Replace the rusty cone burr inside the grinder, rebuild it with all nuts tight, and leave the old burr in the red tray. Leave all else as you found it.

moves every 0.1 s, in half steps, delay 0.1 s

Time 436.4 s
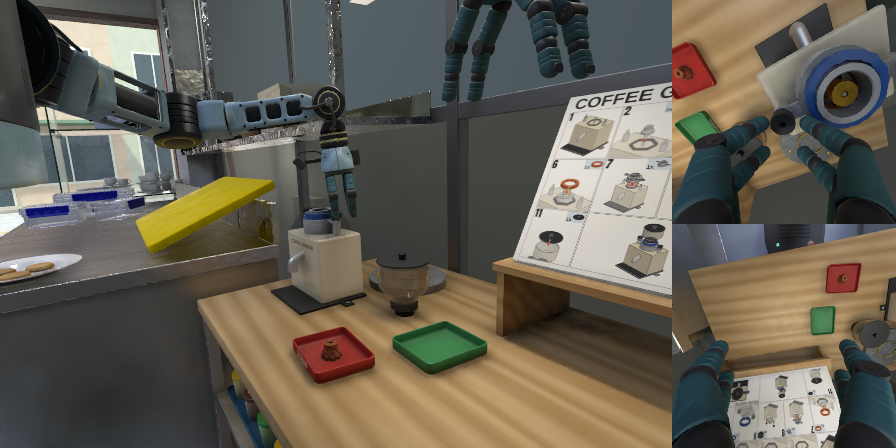C511 R544485347500600500463500593112t519434631i519566631m481566631r481434631e508453283 L501530450508600503473500596030t519522630i519477631m481477631r481523631e421480439

L490498512500406500500
L493500505500452500500t500502501
hold
Lt499503501
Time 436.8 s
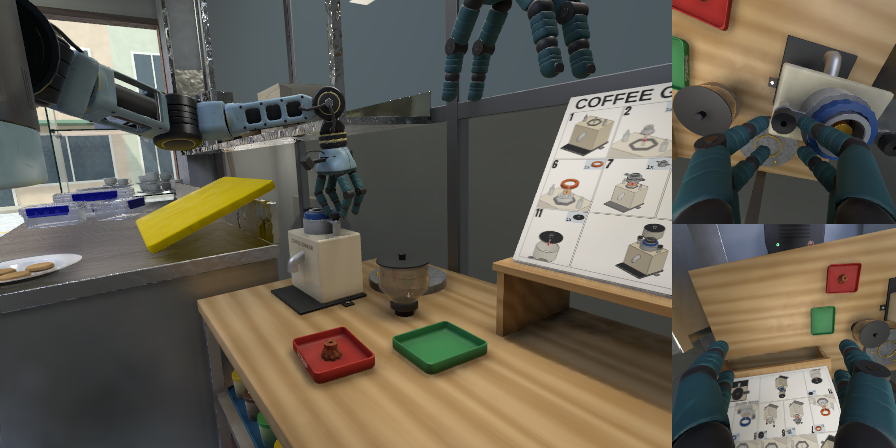C511 R543485347500600500463500593112t519434631i519566631m481566631r481434631e508453283 L500530452506600506428500569029t519522631i519477631m481477631r481523631e421481439

Lt499504501
Lt500497501i500504500m500505500r500495500
L498498498502502500500
L498498498502504500500t500495500i500504500m500505500r500495500
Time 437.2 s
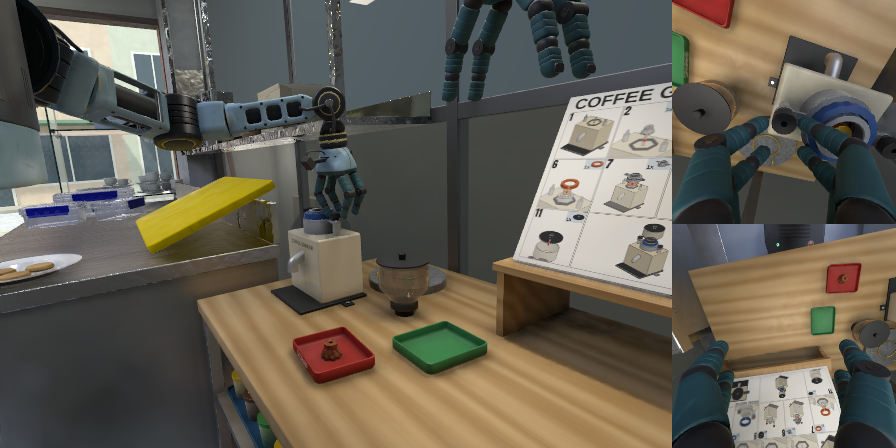C511 R543485347500600500463500593112t519434631i519566631m481566631r481434631e508453283 L500530452506600506428500569025t518520631i519479631m481480631r481520631e421481439

L499498496500510500500t500495500i500504500m500505500r500495500
L501498494500516500500t500494498i500508498m500508498r500492498
L503498491500534500500t500491496i500515495m500514495r500486495
L504498489500556500500t500489495i500517493m500514493r500486493
